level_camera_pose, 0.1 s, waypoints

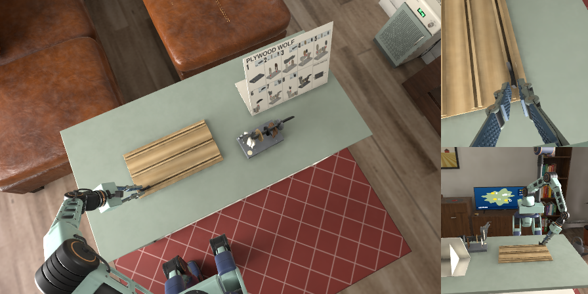R -352 1105 107, 47 85 23, 44 0 -90, 16. Base. Camera 1153, 0 96 26, 100 0 0
R412776277547585523544500410016 B500500500

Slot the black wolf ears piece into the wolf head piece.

R412777277547585523544500410016 B500499500
